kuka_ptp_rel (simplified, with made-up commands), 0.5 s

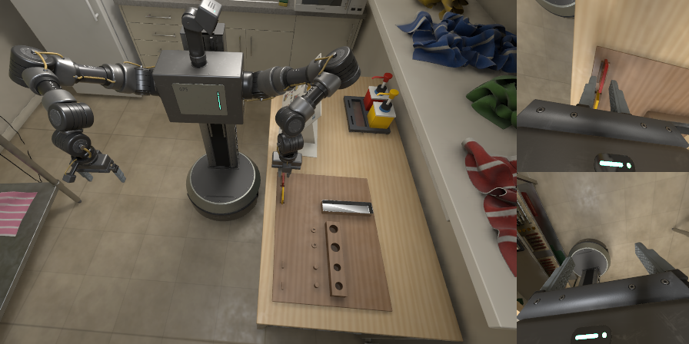R joints 136 33 -127 103 -73 35 152, 512 -300 154, 0 0 -100, 0 -100 0, 110. L joints -34 136 32 127 -58 22 157, 415 362 71, 0 0 -100, 5 100 0, 24. Torso joints 612. Base. Camera 981 251 949, -55 0 -84, -2 100 2

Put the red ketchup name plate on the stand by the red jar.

R: PTP_REL {A1 0.04, A2 0.09, A3 0.01, A4 0.11, A5 0.00, A6 -0.03, A7 0.03}
L: PTP_REL {A1 -3.24, A2 -0.17, A3 -0.68, A4 0.43, A5 1.60, A6 -3.71, A7 0.36}
